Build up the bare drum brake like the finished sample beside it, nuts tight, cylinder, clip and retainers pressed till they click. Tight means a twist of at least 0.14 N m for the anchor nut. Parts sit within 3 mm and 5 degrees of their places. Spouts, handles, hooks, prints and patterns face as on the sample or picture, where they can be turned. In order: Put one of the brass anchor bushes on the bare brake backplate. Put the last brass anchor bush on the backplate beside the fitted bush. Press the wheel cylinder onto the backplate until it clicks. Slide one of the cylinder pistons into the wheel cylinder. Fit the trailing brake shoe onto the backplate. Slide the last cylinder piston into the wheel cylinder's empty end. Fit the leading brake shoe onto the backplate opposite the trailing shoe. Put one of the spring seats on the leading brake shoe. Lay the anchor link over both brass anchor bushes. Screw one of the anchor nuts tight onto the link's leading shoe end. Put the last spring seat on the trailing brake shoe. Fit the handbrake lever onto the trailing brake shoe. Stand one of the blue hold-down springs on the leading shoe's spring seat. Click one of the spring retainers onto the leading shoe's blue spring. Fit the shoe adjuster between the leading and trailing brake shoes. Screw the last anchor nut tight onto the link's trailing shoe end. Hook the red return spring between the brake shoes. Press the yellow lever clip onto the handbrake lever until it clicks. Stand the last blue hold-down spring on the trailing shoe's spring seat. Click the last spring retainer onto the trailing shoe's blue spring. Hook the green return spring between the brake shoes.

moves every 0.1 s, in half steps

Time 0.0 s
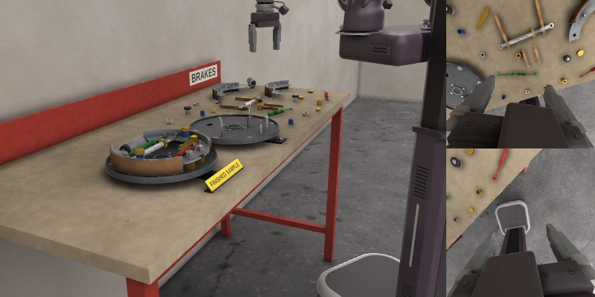C519 R635546681501600500585499552094e659430652 L537549666500600499586500552094e565442626

R502498498 L502498498
B500500505
B500500518
B499501534
B499501548
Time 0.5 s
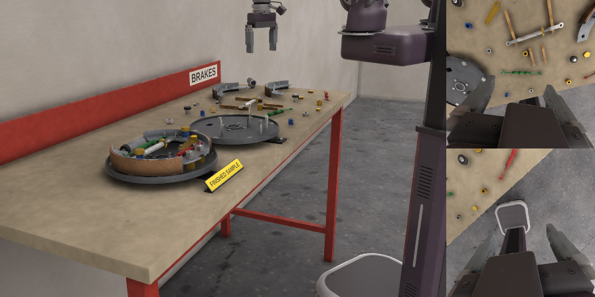C519 R629546681501600500581500558094e656430653 L532549658500600499582500558094e563442622

B499501558
B499501564
B499501565
B499501560
B499501551
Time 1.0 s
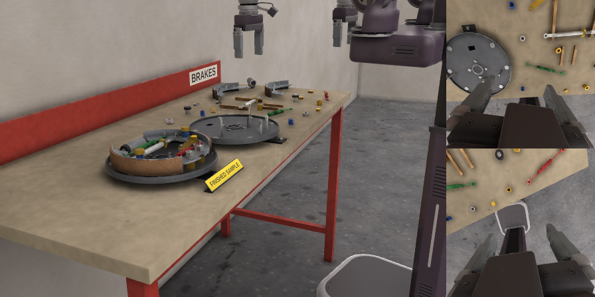C519 R609546673501600500565499576094e642430653 L520549629501600499566500575094e559442601

B499500537
B499500521
hold
hold
hold
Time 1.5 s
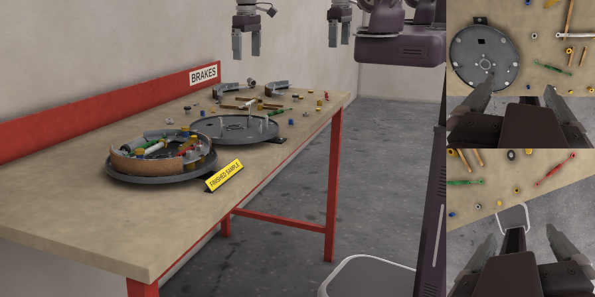C519 R605546671501600500561499579094e638430652 L518549622501600499561500579094e559442595

hold
hold
hold
R502502498 L502502498
R502512500e500514500 L502512500e500514500
R502528500e500530500 L502526500e500530500
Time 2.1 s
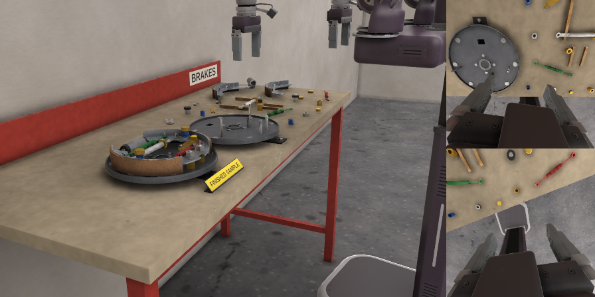C519 R605548671501600500561499579094e637431653 L518550622501600499562500579094e559443595

R502540498e498540502 L502540500e498542500
R502550498e492546503 L502550498e496546504
R500548500e494546503 L502548498e496544502
R500538500e500540500 L502538498e500540500
R502534498e502538498 L502534498e502540498
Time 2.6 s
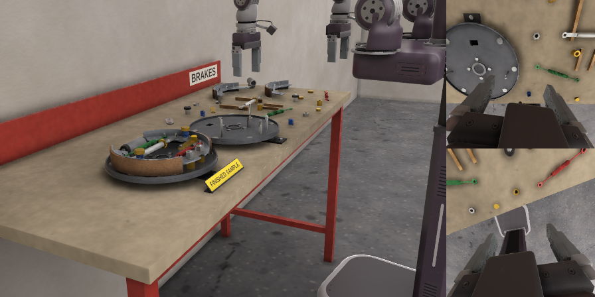C519 R605560671501600500561499579094e636443653 L518563622501600499562500579094e558455595

R504540498e500542500 L502538498e500542500
R502540498e500542500 L502538500e500542500
R500532500e506538497 L500532500e502538498
R502520500e509528495 L500520500e504528496
L502506498
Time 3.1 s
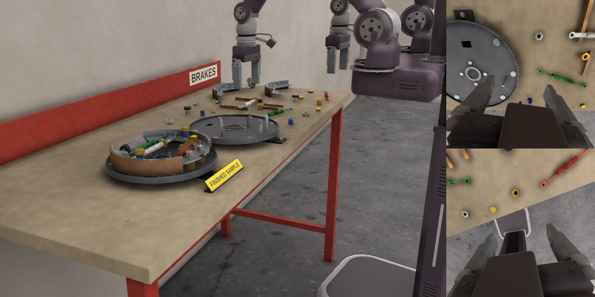C519 R605570671501600500561499579094e638454652 L518572622501600499562500579094e559465595

hold
hold
hold
hold
R511488509500506500500 L517492512500500500460
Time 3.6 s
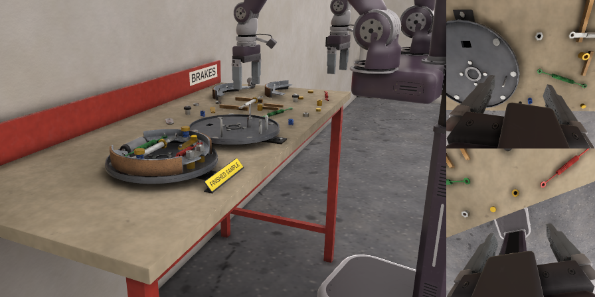C519 R605570671501600500561499579094e638454652 L518572622501600499562500579094e559465595

R526478523500514500500 L534488525500498500460
R548484547500528500500 L558500544500496500467
R568496569500540500500 L579518560500494500500
R579500582502546500500 L588526571500494500500
R582500586502548500500 L589528573502494500500
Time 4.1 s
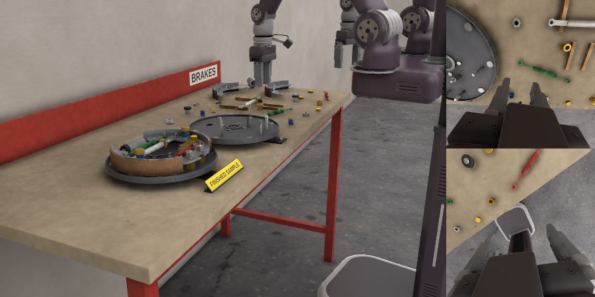C519 R619567685500600499581500558094e646452656 L535575635500600499558501581040e567465602

R584500586502550498500 L590528571502492500500
R584500584502550498500 L590528569502494500500
R581500582502548498500 L592530569502494498500
R573502575502544498500 L592528571502494498500
R557502558502534498500 L589526573502494498500
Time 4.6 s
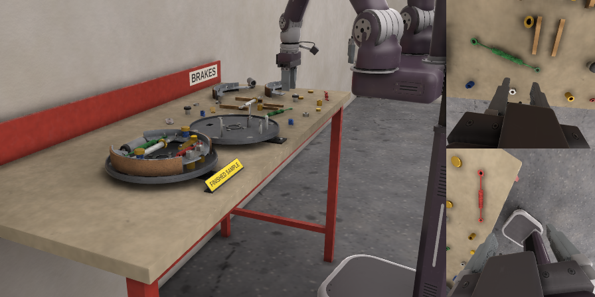C519 R641568708499600499599501517094e653454668 L560583654500600499553501585040e578470616

R537500536502522498500 L590524571502494498500
R519498516 L592520571502492498500
R506496503502504498500 L590518571502492498500
L586520566504494498500
L579522560504496498500
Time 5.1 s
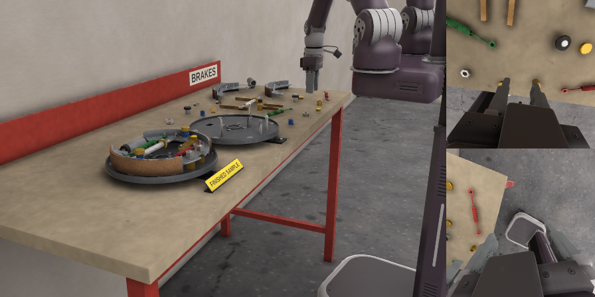C519 R646568713500600500600500506094e655455671 L584589674500600499547501588040e592479629

R500500498 L556524544502496498500
L532522525
L513512511
hold
L502498498
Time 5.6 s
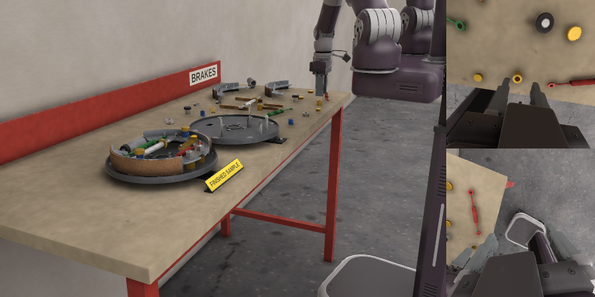C519 R646568713500600500600500506094e654455671 L593594681500600499546500589040e597485633

hold
hold
hold
R500496496 L498498496
hold
hold
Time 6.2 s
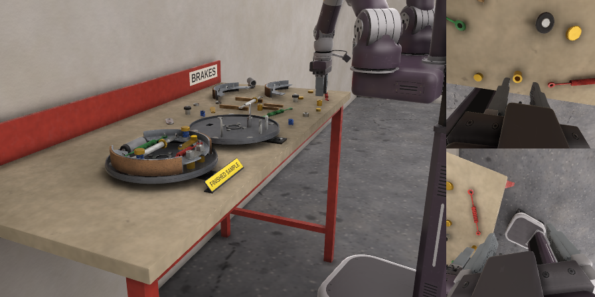C519 R646568713500600500600500506094e654455670 L593594681500600500546500589040e597485633

hold
L495514493500500502496
L489532491
L491540491
L496540496
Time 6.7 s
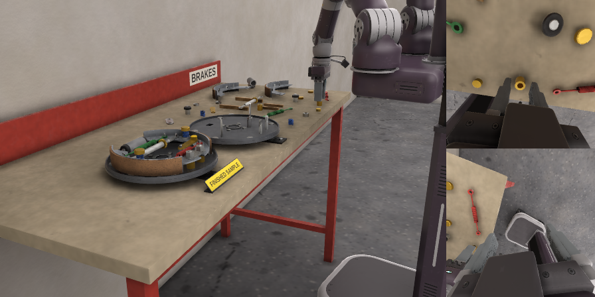C519 R646568713500600500600500506094e654455670 L591600680500600499546501589036e596489635

L500532498
L500520498
L500508496
L500506496502500500463
hold
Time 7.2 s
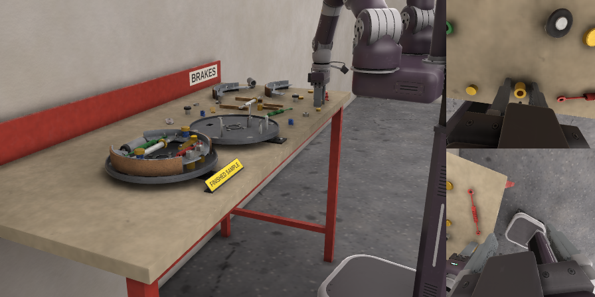C519 R646567713500600500600500506094e654455671 L591604679499600499546501589024e596492636

hold
hold
R500498498
hold
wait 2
L498482496
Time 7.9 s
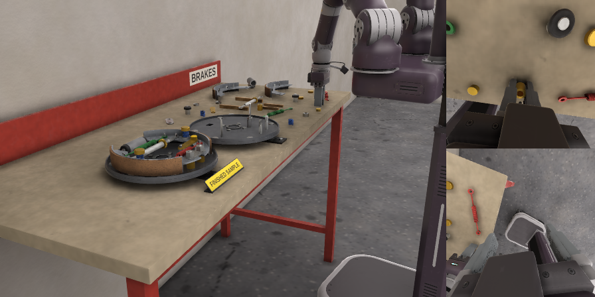C519 R646567713500600500600500506094e654455670 L591604679499600499546501589017e596492636

L493460485500500500500
L476452456
L459460426
L448474409
L443484402
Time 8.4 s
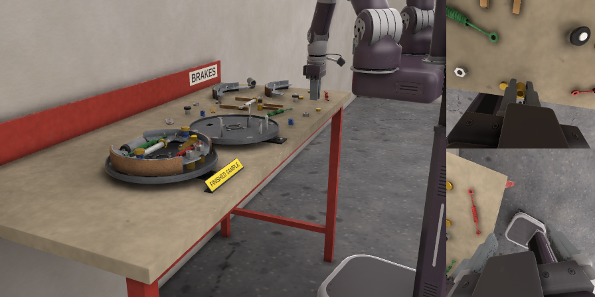C519 R646567713500600500600500506094e655455670 L583595666500600500546500589017e590479627

L441488400
L441490398
L441490398
L441486398
L440484396
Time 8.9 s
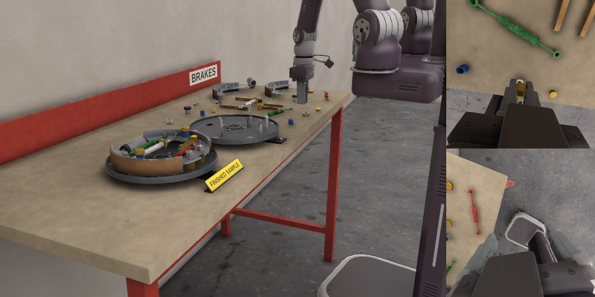C519 R646567713500600500600500506094e655455670 L566592639500600500546500589017e579470613

L440484396
Re500500498 L441484398e455476445
L441486398
L441486398
L441484398
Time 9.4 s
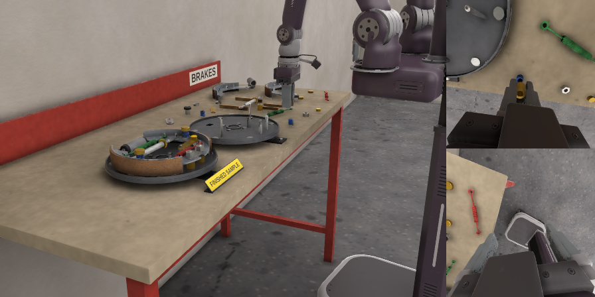C519 R646567713500600500600500506094e655455670 L552588614501600501546499589017e566464596

L441484398
L441488398498498502500
L443490402
L448494411
L462500432
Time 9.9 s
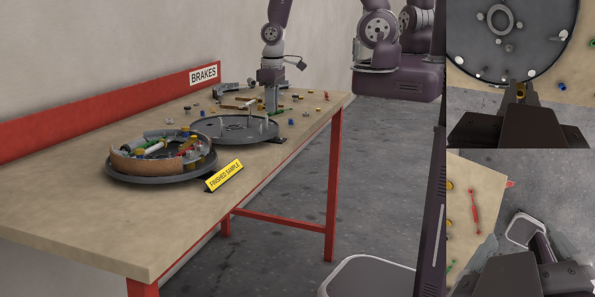C519 R646567713500600500600500506094e655455670 L534585586501600501545499589017e558462578

L478506458
L490504481
L497500494
hold
hold
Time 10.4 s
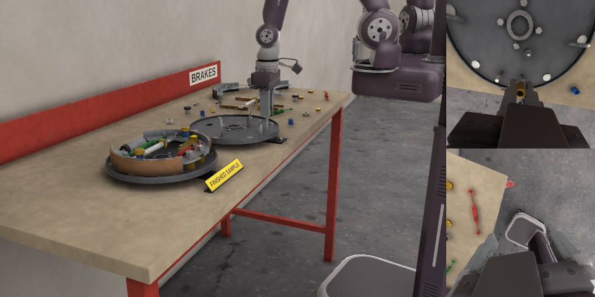C519 R646567713500600500600500506094e655455670 L531586580500600500545500589017e556463575

hold
L502500502500502500500
L501500506498504500500
hold
hold
L500502498
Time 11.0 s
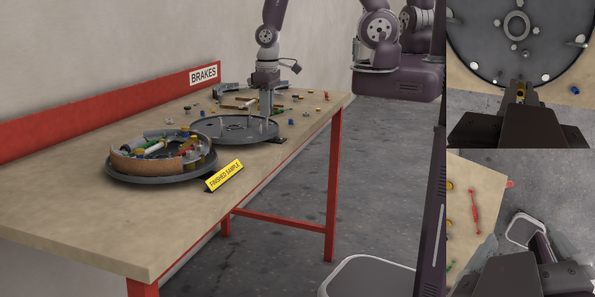C519 R646567713500600500600500506094e655455670 L531586581500600499547501588017e556464576

L500508498
L500510498
L502508500
L502508500
L502510498
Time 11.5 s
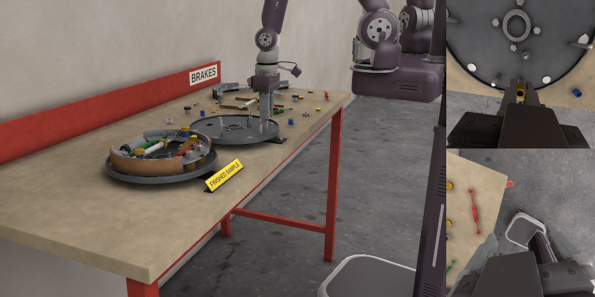C519 R645567713500600500600500506094e655455670 L531588581500600499547501588017e554466576

L502510498
L502510498
L502510498
L500508498
L500508498
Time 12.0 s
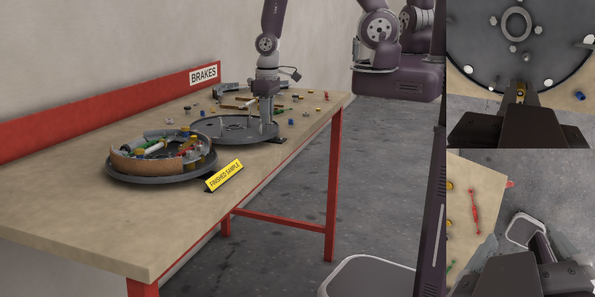C519 R646567713500600500600500506094e655455670 L531592581500600499547501588017e552468577

L502510498
L502510500
L502508500
L500508498
L502510498
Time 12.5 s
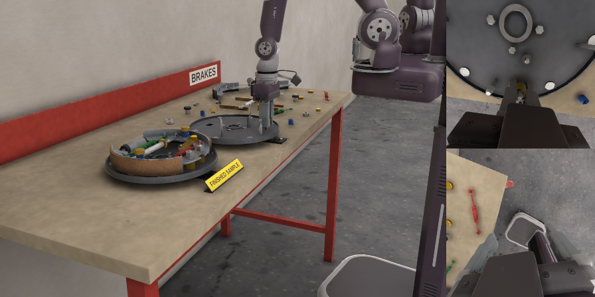C519 R646567713500600500600500506094e655455670 L531595581500600499547501588017e550470577

L502510498
L500508498
L500508498
L502508500
L502506500
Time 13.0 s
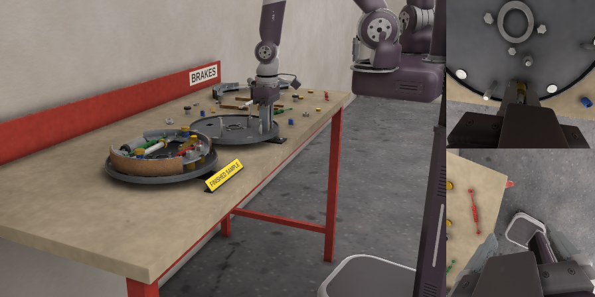C519 R646567713500600500600500506094e654455670 L531597581500600499547500588017e548472577

hold
hold
L502504498500500502510
L502496498500500502506
L502480500
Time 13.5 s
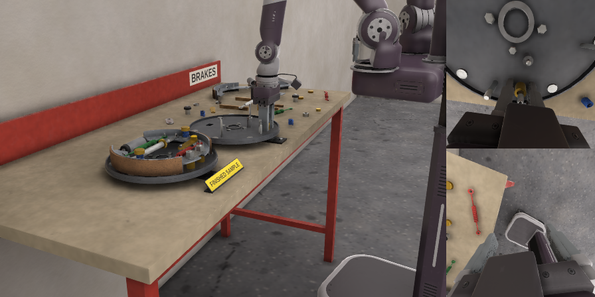C519 R646567713500600500600500506094e654455670 L531597581500600499547501588024e549472577

L500456500
L502434500
L503426506500504500500
L504444539500520498500
L503468573500538498516
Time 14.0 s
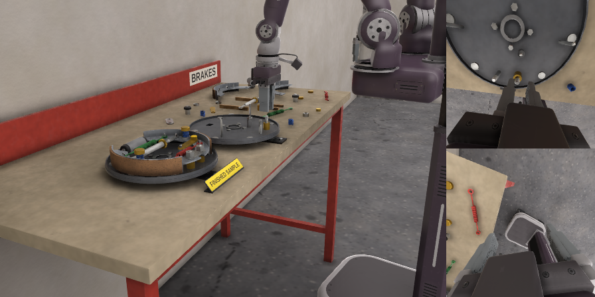C519 R646567712500600500600500506094e655455670 L531582585500600499553501585023e559461577

L501486599500552500500
L501496611500558500500
L503502615500560498500
L505508615502560498500
L503514615502560500500
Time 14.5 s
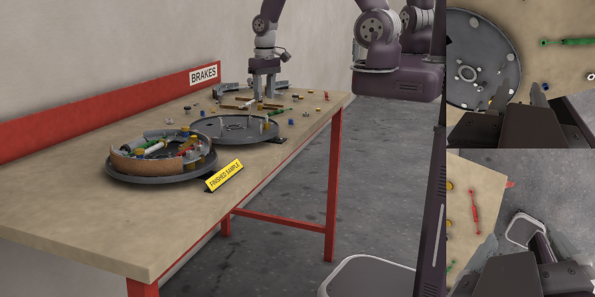C519 R646567713500600500600500506094e654455670 L532581614500600498588501547039e562464594

L503520613502560500500
L503522613502560500500
L503522613504560500500
L505518613504560498500
L505516611502558498500
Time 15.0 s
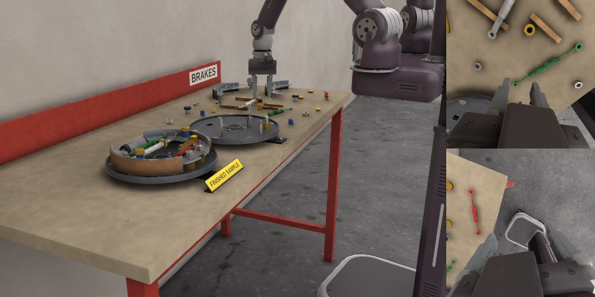C519 R646567713500600500600500506094e655455670 L532587645500600499600500492039e562476612

L502518605502556500500
L501520591502550500500
L502520562502534500500
L503518536504518500500
L502512516504508500500
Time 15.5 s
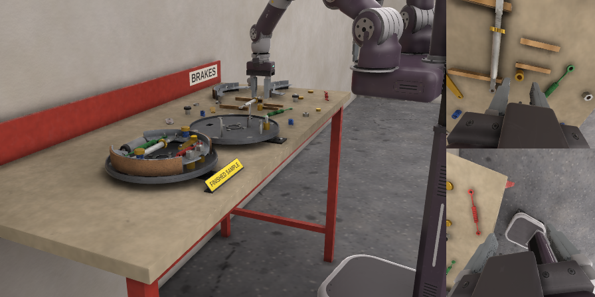C519 R646568713500600500600500506094e655455670 L533592666500600499590499456039e563489623

hold
L500498500
hold
L500502498500500500487
L497516494
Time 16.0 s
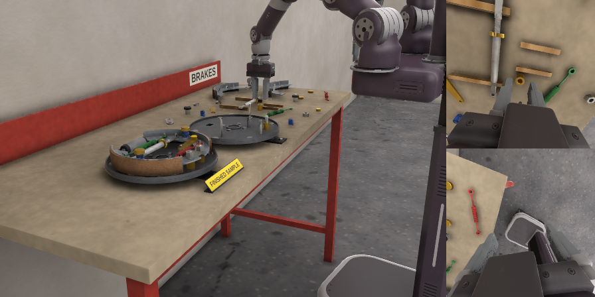C519 R646567713500600500600500506094e655455670 L533594667500600500589500454026e563490624

L493532489
L495540489
L499540494502500502500
L500530496
L500518498
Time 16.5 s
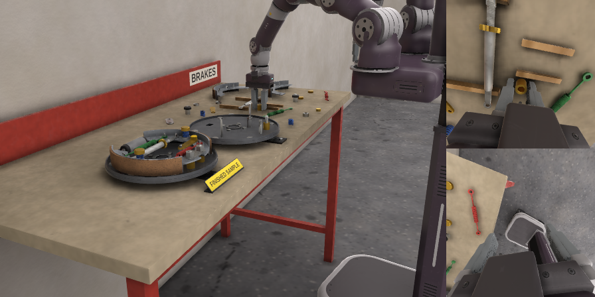C519 R646567713500600500600500506094e655455670 L532603666499600500589501454026e561496625

L500508498
L500502498
L500500498500500500473
hold
hold
hold
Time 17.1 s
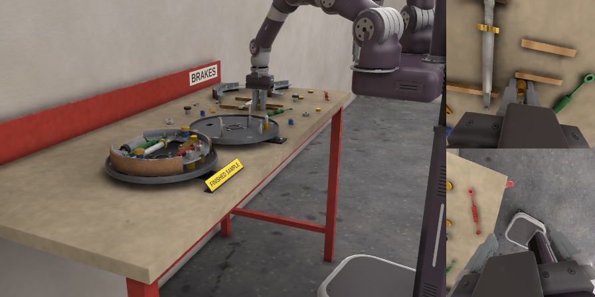C519 R646567713500600500600500506094e655455670 L532604666499600500589500454018e560497626

hold
hold
L500478496
L499456492
L499444468500492500500
L498442438500480500500
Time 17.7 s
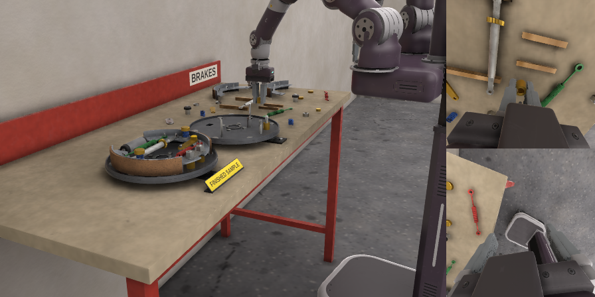C519 R646568713500600500600500506094e655455670 L532597663499600500590501457018e561490623

L496450411500472500500
L494464393498468498500
L495474385498466498500
L495478385498464500500
L495474385498464500500
